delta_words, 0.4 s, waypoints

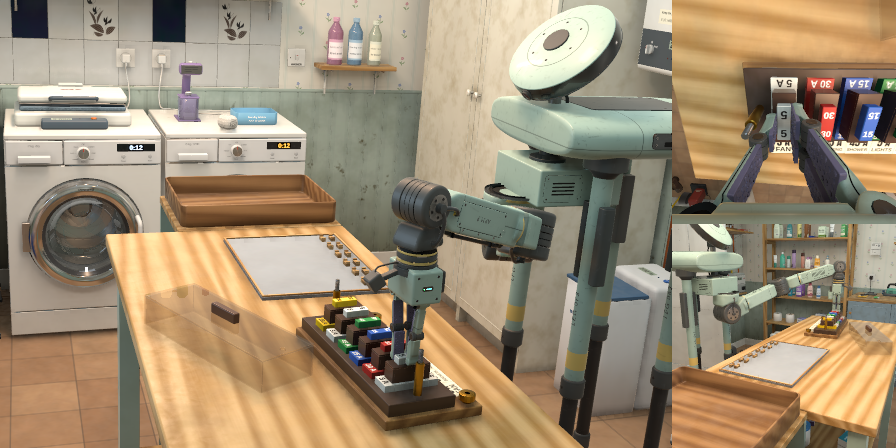R 154 607 1357, 1 100 0, -40 0 91, 15. Base. Camera 708, 2 28 96, 100 -6 0

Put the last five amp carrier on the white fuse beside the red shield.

R open 10 B500500500
